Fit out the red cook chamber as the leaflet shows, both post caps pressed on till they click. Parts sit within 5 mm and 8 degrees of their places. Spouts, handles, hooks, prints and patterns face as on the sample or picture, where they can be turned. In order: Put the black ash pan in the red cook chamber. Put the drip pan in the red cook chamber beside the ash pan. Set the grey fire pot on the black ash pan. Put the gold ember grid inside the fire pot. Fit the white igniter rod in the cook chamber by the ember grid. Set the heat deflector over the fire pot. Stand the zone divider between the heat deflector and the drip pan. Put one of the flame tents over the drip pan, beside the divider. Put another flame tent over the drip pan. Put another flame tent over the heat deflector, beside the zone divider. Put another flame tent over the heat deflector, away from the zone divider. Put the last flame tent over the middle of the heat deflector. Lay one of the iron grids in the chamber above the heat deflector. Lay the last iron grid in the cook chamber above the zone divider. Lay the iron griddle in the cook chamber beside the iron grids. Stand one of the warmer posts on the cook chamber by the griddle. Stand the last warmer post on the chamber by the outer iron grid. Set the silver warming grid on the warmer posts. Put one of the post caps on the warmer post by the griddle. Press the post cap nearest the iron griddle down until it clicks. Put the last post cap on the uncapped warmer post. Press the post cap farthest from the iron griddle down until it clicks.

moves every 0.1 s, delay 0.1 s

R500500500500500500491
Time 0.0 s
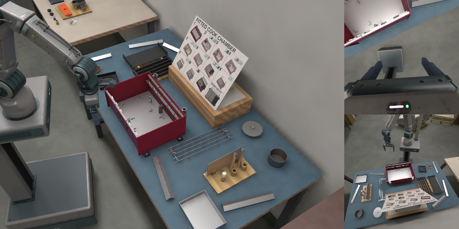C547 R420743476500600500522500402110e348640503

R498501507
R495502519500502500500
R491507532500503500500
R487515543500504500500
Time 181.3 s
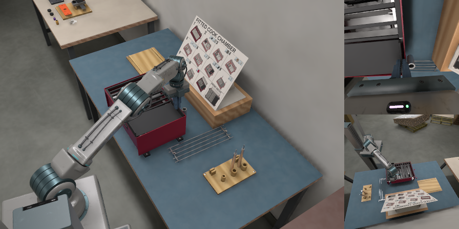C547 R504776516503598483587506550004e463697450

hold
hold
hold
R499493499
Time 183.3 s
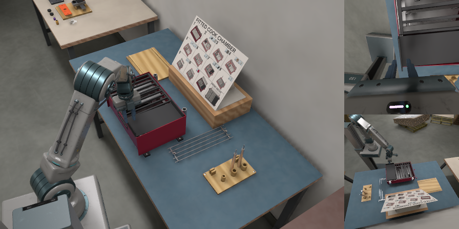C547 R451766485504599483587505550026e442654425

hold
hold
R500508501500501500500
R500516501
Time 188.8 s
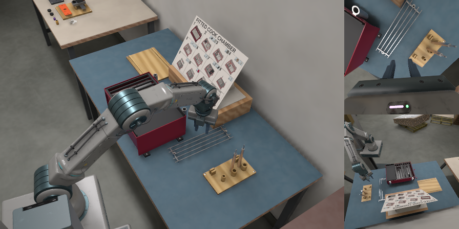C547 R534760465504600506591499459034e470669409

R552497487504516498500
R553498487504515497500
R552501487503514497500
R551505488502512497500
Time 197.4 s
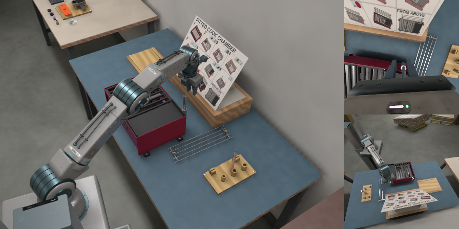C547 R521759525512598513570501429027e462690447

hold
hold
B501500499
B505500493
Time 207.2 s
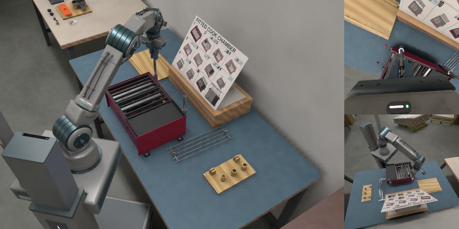C547 R475751578500600500587499450013e453669496

R500505499
R500503499
hold
hold
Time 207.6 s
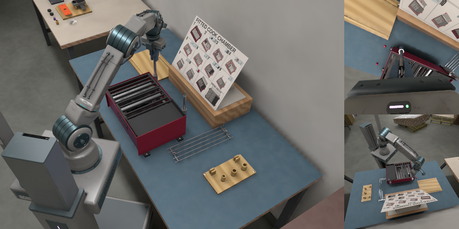C547 R475753578500600500587500450013e453669496

hold
R500505500
R500513500
R500518500
R500518500
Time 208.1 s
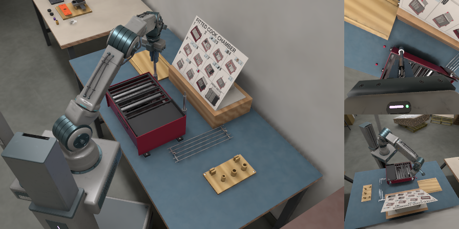C547 R475757578500600500587499450013e454671498

R500516500
R500513500
R500507500
R500503500500500500514
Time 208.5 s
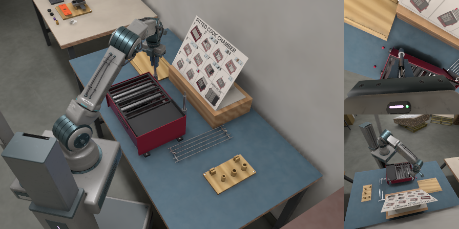C547 R475763578500600499587499450013e455673499

hold
hold
hold
R500497499
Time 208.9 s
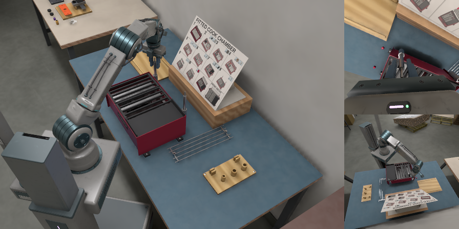C547 R475764578500600499587499450027e455673499

R500486500
R500473500
R502458499
R506450497500501500540
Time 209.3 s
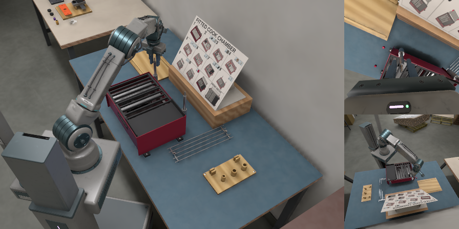C547 R475756578500600499587499450027e453669497

R516450493500503500540e500489488
R526459488500505500540
R538482483500506500536
R545504479500506500500
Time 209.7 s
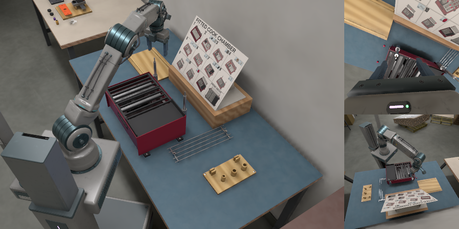C547 R486737573501600500583499445103e454666492

R547518477500507500500
R546521474500508500500
R543521470500508500500
R540521467500508500500
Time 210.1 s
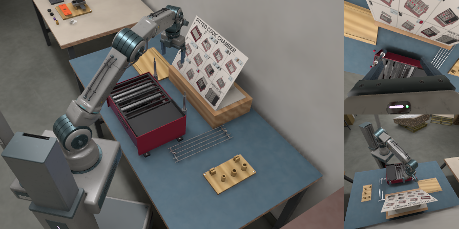C547 R503744563500600500578500437103e462669487

R538522464500508500500e518504482
R535521462500509500500e517503480
R531521459500509499500e514501479
R527521456500509499500
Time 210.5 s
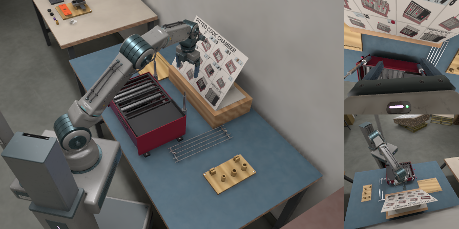C547 R521754545500600500568500427103e469670479

R523521453500508500500
R521520452500508500500
R517521451499508500500
R512521450499508500500
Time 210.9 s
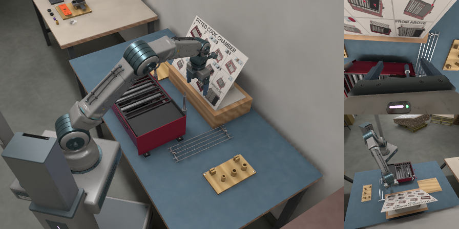C547 R529762527500600500560500420103e472669469

R508521448500508500500
R505520448500507500500
R503521448500506500500e502495474
R501522451500505500500e503497475
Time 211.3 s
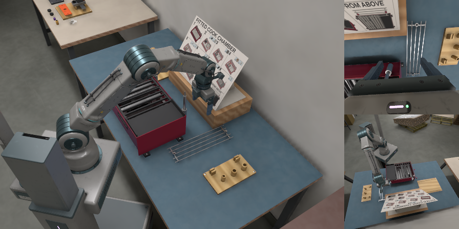C547 R532771505500600499550499414103e473666459

R500521461500504500500e504499482
R499518475e504502490
R499512488499501500500e503502496
hold
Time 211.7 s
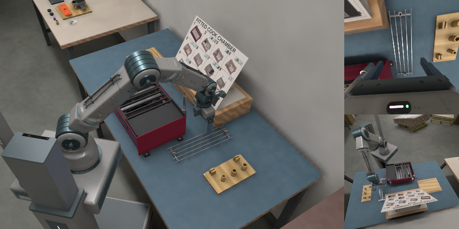C547 R532780491500600499546499411103e474667453

hold
hold
hold
R500511500
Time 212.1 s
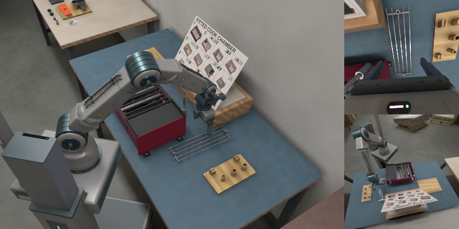C547 R532780490500600499546499411103e475666453

R500524500
R500534500
R501538500
R500540500
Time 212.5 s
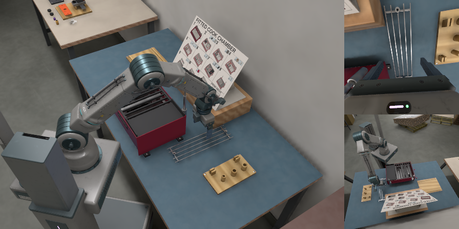C547 R532791490500600499546499411103e480673456

R500540500501500499500
R500536499
R500530499
R500522500500500500500
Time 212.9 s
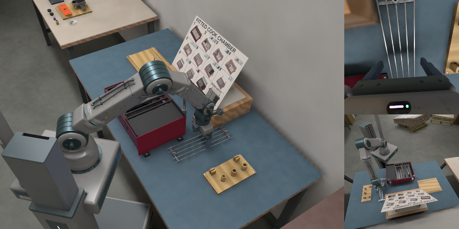C547 R532807490501600499546499411103e485682459

R499515500
R500507500
R500502500500500500460
R500500500500500500460
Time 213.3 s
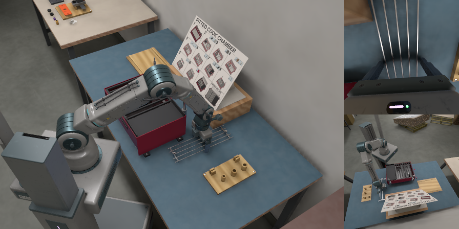C547 R532813490501600499546499411100e487685460

R500500500500500500460
R500500500500500500490
R500497500500500500490
R500486500500500500490
R500472501e491482492
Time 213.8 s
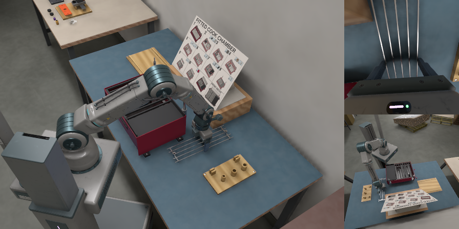C547 R532809490500600499546499411088e486684459

R500456501e485473489
R500446500e480468488
R500441500e477468489
R499442500e477470490
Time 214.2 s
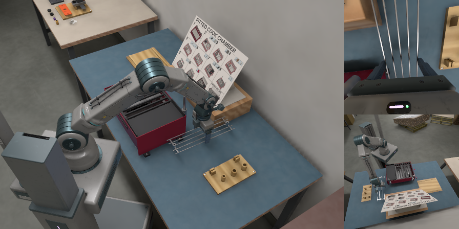C547 R532790490500600499546499411088e478671455

R499442501e477472491
R499443503500499500500
R496443506500492500500
R493445511500485500500
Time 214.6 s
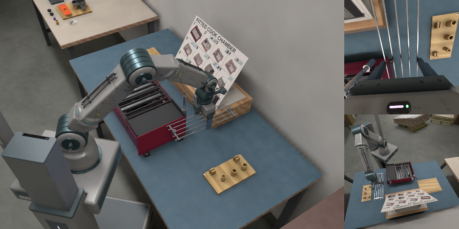C547 R531766492500600499550499414088e468660452

R489447516500478500500
R485451523500472500500
R480458530500468500500
R476466535500467500500e489492503
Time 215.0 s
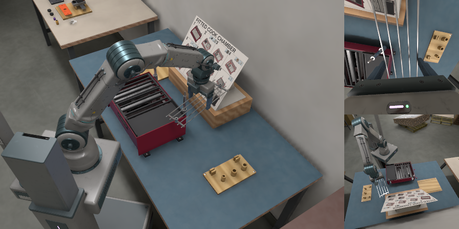C547 R525745501500600499580499440088e460654451

R474474538500467500500e492495505
R473479539500466500500e494498508
R471486542501466500500e497500510
R470491543501466500500
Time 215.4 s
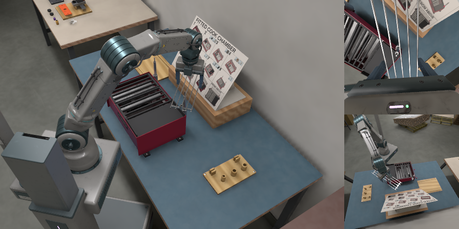C547 R513736518501600500599499487088e458653454

R470498544500467500500
R469503545500468500500
R468509546501471500500
R470513543501475500500
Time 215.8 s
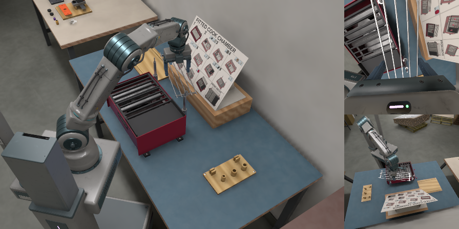C547 R498739540501600500592499539088e459655463

R478517531500483500500
R487518518500491500500
R495512507
R498503502501499500500
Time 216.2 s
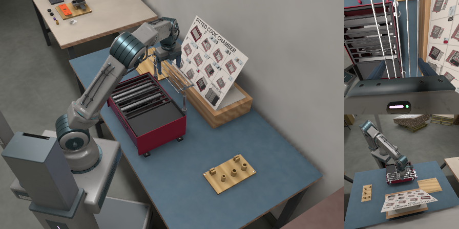C547 R494745547501600500587499550088e462659469

hold
R500498499
hold
hold
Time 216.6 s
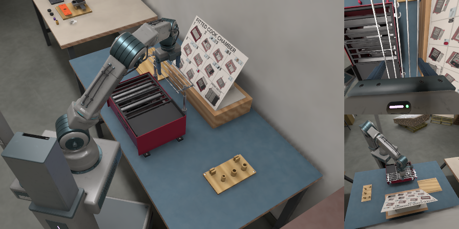C547 R494745547501600501586499550088e462659469

R501501499
R502504499499501499500
R501506499
R500505500
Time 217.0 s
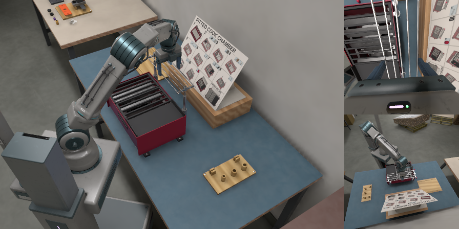C547 R494747546502600500587499550088e462660469

R500502500
hold
hold
R500501500e504503499
R500504500
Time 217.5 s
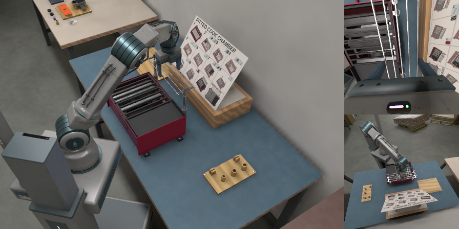C547 R494748547502600500587499550088e463660469

R500506500
R499506500499499500500
R500504500
R500503499498500499500
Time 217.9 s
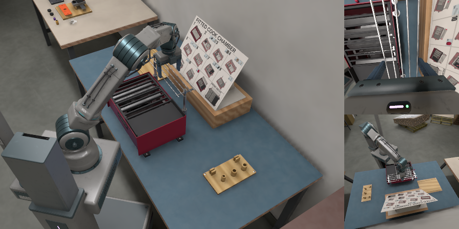C547 R494750547501600501586499550089e464661469

hold
hold
R500493500498500499500
R500485500
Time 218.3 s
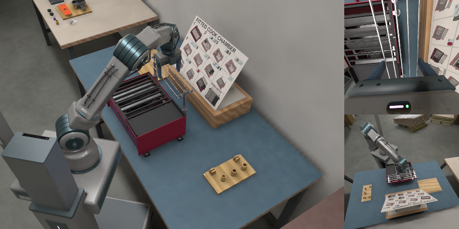C547 R494750547501600500587499550089e464661470

R500481501
R500482500
R500488499
hold
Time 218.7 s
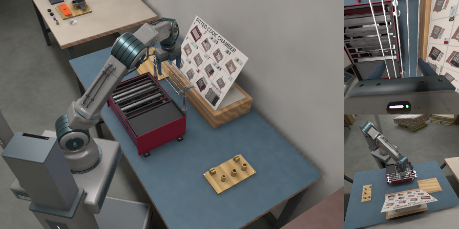C547 R494744547502600499587499550088e462659469

R500498500
hold
R500500500
R500504499498500499500
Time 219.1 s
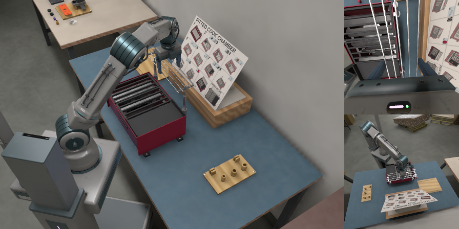C547 R494743547502600499587499550088e462659469

R500508499495500497500
R500510500
R499510500
R500509499
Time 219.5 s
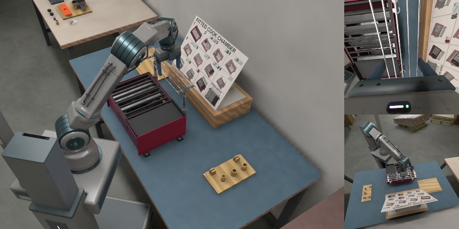C547 R494748547504600494587499550088e462661472

R500508499
R500505500
hold
hold
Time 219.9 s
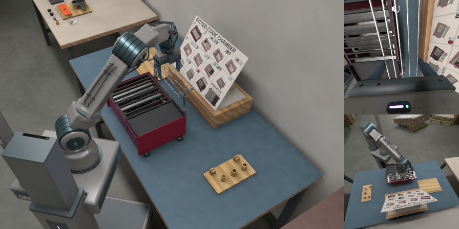C547 R494750546504600495587499550088e463661472

hold
R500504500
R500510500
R500512500
R500509501
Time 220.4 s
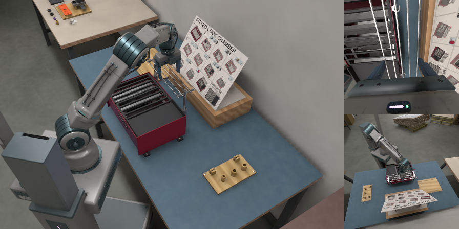C547 R494753546504600494587499550088e464663473

R500505501
R500502500499501500512
hold
R500502500
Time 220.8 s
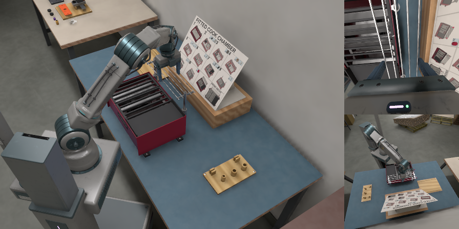C547 R494755547504600494587500550100e464663474

hold
R500498499
R500488500
R498476502500501500460
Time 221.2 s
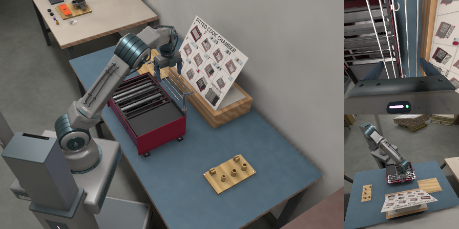C547 R494754547504600494587500549100e464663474

R492465508499503499460e491492500
R484461516498505499460
R476468526498507499500
R469479534498509499460
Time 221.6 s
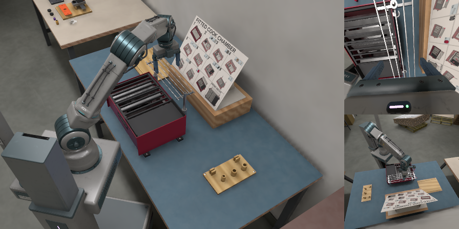C547 R490740551505600492589499545083e459660477

R465490537497510499469
R465499538496510499500
R465507538496511499500
R465513537497511498500
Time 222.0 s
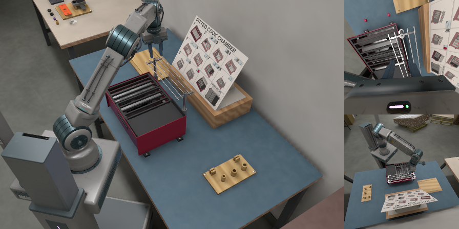C547 R475737567505599487595500531037e453666493

R466519535497511498500
R468525533497510499500
R472532530497510500500
R476538525497510500500e492534531
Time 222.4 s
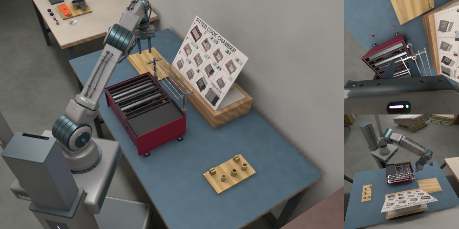C547 R461746582504598481599499516037e447677509

R481543520497509500500e495535527
R485547515498508500500
R489550511499506500500
R493551506499504500500
